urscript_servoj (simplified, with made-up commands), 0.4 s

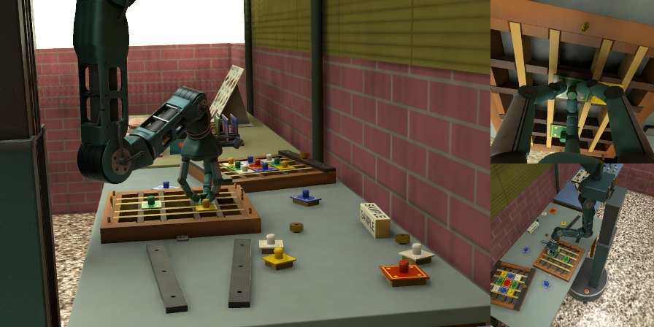R joints -42 -10 127 16 -78 157, 276 220 51, 2 2 -100, -38 -92 -3, 20, tips 0 -19 151, 15 9 151, -16 9 150. Torso joints 702. Base. Camera 104 -1409 438, 16 97 -19, 98 -17 -3
servoj([-0.7396, -0.1812, 2.2148, 0.2841, -1.3619, 2.7392])
rq_move(221)
set_thumb([0.000, -0.019, 0.151])
set_index([0.015, 0.009, 0.151])
set_middle([-0.016, 0.009, 0.150])
set_torso([0.702])
set_base([0.000, 0.000, 0.0000])

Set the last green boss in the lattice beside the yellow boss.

servoj([-0.7199, -0.1635, 2.2734, 0.2940, -1.4351, 2.7553])
rq_move(215)
set_index([0.017, 0.010, 0.151])
set_middle([-0.018, 0.010, 0.151])
set_base([0.000, 0.000, 0.0002])
